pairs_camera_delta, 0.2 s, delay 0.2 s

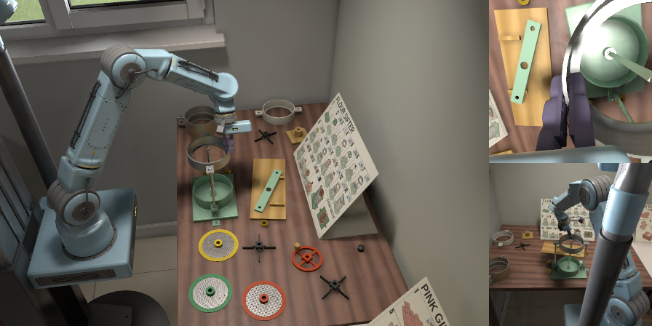R -51 -42 1457, 8 95 29, -99 10 -6, 3. Camera 1153, -4 -75 -67

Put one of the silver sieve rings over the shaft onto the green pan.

position x=+2 y=+32 z=+29 rotation rx=+0.0 ry=-0.1 rz=+0.1 grip=-3
